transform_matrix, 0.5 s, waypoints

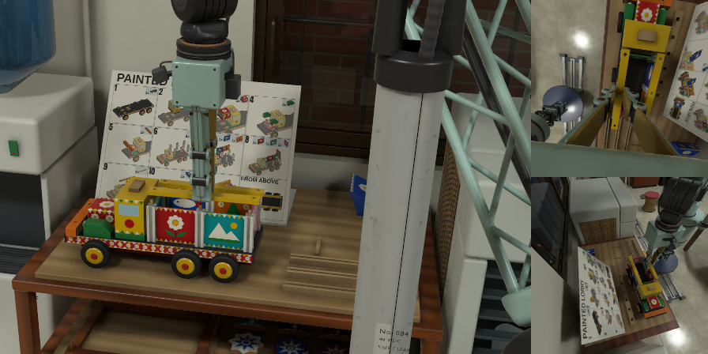R 627 514 189, 1 -1 -100, 100 0 1, 17. Camera -606 243 756, 91 12 -40, 15 -99 4
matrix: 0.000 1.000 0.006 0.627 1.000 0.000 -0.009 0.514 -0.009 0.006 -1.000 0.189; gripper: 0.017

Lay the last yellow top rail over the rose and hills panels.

matrix: 0.000 1.000 0.004 0.624 1.000 0.000 0.005 0.520 0.005 0.004 -1.000 0.188; gripper: 0.009
